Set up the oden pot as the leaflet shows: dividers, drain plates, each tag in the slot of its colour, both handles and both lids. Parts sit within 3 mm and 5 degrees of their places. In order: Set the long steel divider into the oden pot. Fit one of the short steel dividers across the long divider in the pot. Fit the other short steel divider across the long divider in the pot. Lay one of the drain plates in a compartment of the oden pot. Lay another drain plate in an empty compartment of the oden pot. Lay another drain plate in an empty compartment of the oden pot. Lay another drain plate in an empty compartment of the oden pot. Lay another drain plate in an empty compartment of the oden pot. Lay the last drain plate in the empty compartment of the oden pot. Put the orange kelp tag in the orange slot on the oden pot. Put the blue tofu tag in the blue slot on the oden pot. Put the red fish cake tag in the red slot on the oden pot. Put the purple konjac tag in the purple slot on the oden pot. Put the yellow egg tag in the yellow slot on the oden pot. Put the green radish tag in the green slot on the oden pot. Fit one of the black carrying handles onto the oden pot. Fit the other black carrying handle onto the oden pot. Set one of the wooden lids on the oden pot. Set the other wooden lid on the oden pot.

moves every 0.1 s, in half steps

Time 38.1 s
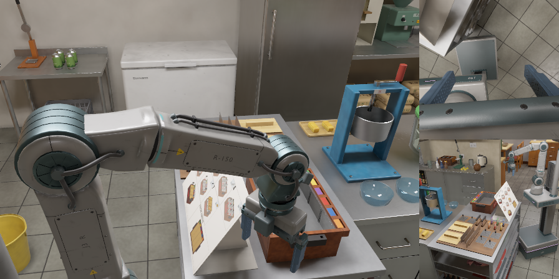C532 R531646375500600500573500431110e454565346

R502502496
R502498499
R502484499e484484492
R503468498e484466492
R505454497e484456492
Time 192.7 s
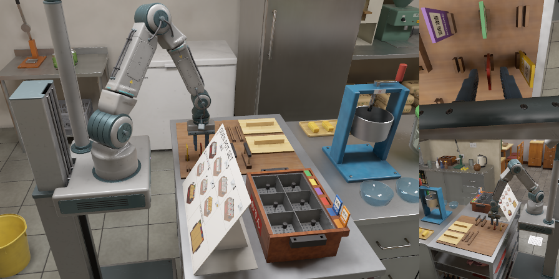C532 R493703560500600500401500488034e454566546

R500500500498500501466
hold
R500500500500500500500
hold
R500490497
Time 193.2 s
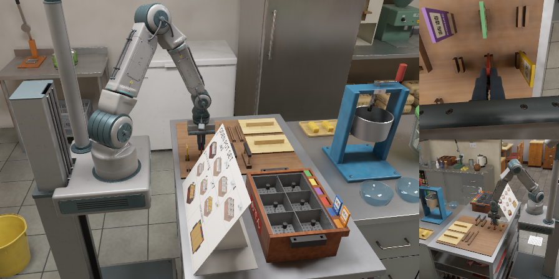C532 R493703560500600500401500488003e454566547

R500474500
R502450499
R505428497
R513416494
R526416492
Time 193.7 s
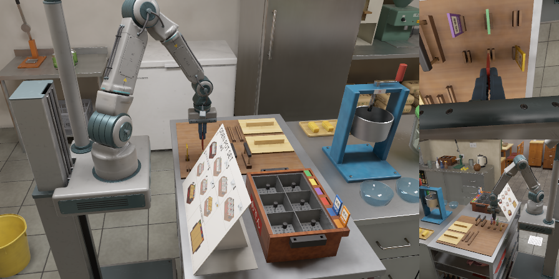C532 R495687559500600500401500488003e446559540

R538424488
R553436485
R564450480
R577466478
R588480472
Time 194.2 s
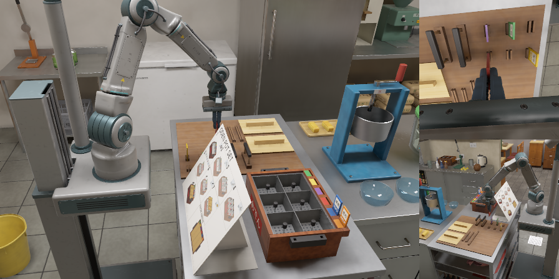C532 R511673554500600500401500488003e446556534

R599492467
R602498458
R599500450
R595500441
R590500434
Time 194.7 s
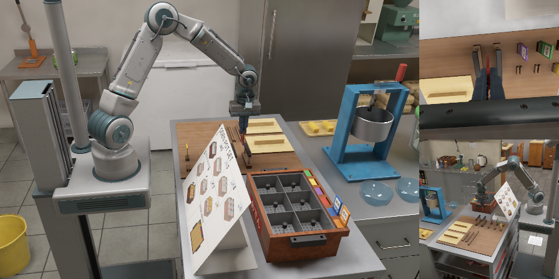C532 R536673541499600500401499488003e462563534

R586500427
R581500424
R576500417
R574500414
R571500413
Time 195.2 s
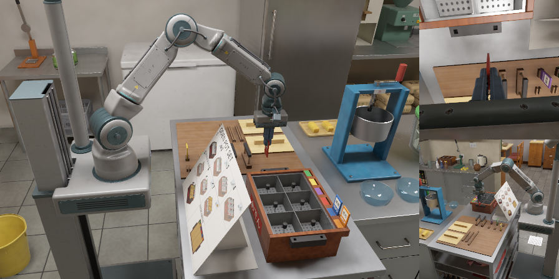C532 R557673520499600500401499488003e478571528

R568500413
R567500411
R568500408
R568500408
R566500410
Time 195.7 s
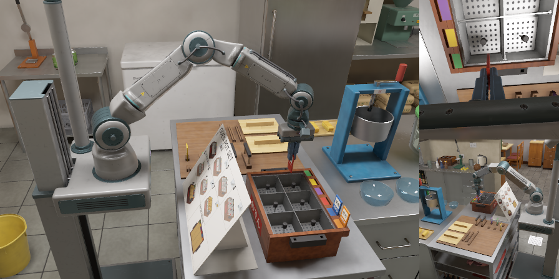C532 R574673497499600500401499488003e493580517

R566500410
R566500410
R567502411
R565504415
R558506423
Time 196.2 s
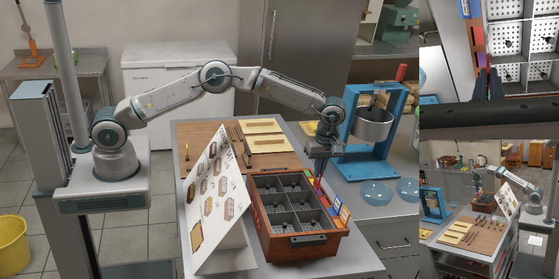C532 R589673476499600501401499488003e506598500

R549508434
R535510453
R520512473
R510510490
R503506498
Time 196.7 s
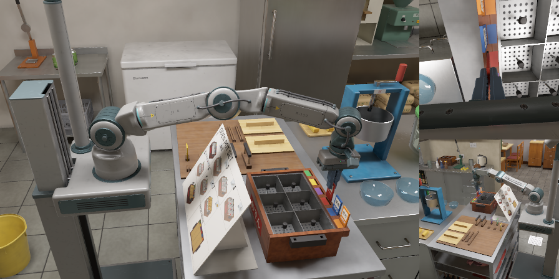C532 R597676465500600501401500488003e512613488

R502502499
hold
R500500500
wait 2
R500502500
R500506500
R502508499
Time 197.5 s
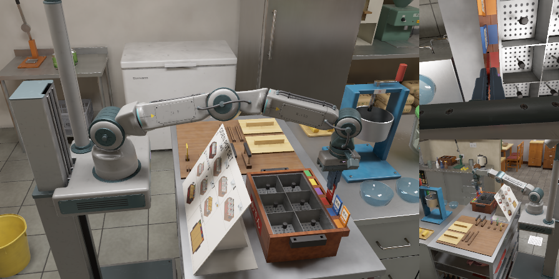C532 R597677464500600501401500488003e512614487

R501510502
R500512500
R500512500
R500512500
R500512500
